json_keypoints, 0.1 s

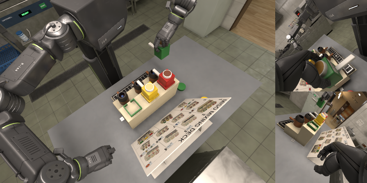R 448 -449 201, 0 0 -100, 34 94 0, 22, tips 13 22 104, 20 57 105, 6 56 105, -9 34 55, -18 33 50. L 368 83 288, 0 1 -100, 25 97 1, 50, tips 12 -7 105, 20 -69 105, 5 -70 105, -8 -35 48, -18 -34 43. Base. Camera 607 -358 750, -35 33 -88, 80 60 -10
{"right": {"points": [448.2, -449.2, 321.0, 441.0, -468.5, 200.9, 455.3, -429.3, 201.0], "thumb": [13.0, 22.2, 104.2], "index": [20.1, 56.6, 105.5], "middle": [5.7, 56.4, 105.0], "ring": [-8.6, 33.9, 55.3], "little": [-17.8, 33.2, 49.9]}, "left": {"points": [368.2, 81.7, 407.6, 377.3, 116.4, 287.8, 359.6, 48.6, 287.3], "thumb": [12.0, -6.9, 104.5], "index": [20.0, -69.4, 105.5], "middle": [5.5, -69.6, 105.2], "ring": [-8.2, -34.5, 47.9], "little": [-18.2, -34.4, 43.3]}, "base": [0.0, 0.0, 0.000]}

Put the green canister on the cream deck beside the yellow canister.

{"right": {"points": [448.2, -449.7, 320.8, 440.9, -468.9, 200.8, 455.2, -429.7, 200.9], "thumb": [12.9, 22.3, 104.2], "index": [20.0, 57.3, 105.5], "middle": [5.7, 56.3, 105.0], "ring": [-8.7, 34.0, 55.0], "little": [-18.3, 33.2, 49.4]}, "left": {"points": [365.6, -2.4, 434.2, 373.1, 24.3, 314.2, 359.0, -29.5, 314.3], "thumb": [14.4, -38.8, 98.4], "index": [18.7, -53.3, 103.3], "middle": [5.0, -53.3, 101.6], "ring": [-8.3, -34.1, 48.5], "little": [-17.9, -34.4, 43.3]}, "base": [0.1, 0.0, 0.000]}
